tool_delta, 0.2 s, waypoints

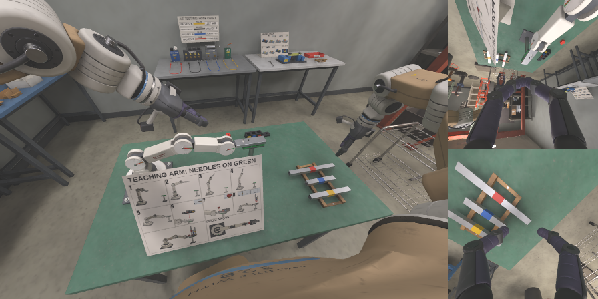R 516 473 462, -2 100 7, 66 -4 75, 50, tips 0 -33 146, 0 33 146. L -58 245 347, 59 72 36, -55 3 83, 0, tips 0 8 146, 0 -1 145. Base. Camera 623, 0 72 70, 100 0 0

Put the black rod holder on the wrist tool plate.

R500500500500500500501t500501500i500501500 L500500500500500500500t500470481i500537470 B494489522
